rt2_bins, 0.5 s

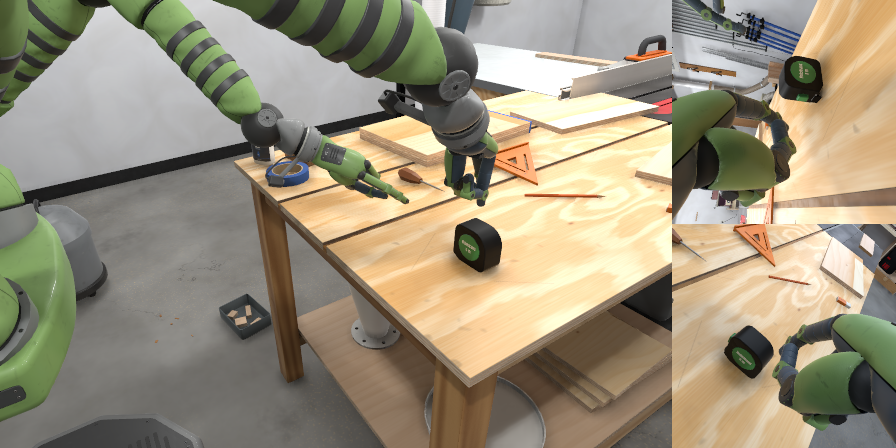R 711 -409 162, -3 0 -100, 97 23 -3, 0, tips 35 91 108, 30 119 144, 5 30 68. L 742 -130 94, 68 20 -70, -40 91 -14, 0, tips 35 -91 109, 29 -119 144, 5 -30 68. Camera 283 -822 491, 41 76 -50, 86 -50 -5

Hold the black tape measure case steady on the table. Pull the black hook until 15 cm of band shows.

0 144 137 112 128 129 136 255 128 128 128 128 128 128 128 128 128 158 111 102 153 109 88 255 128 128 128 128 128 128 128 128 128
